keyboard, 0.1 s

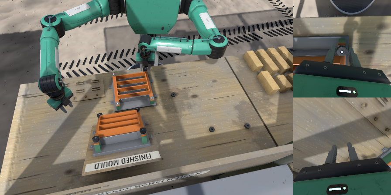R -404 836 465, 0 100 0, 56 0 83, 31. L 4 877 778, 0 100 0, 100 0 0, 37. Base. Camera 953, 1 84 54, 100 -1 0

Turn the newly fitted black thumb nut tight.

L> x37
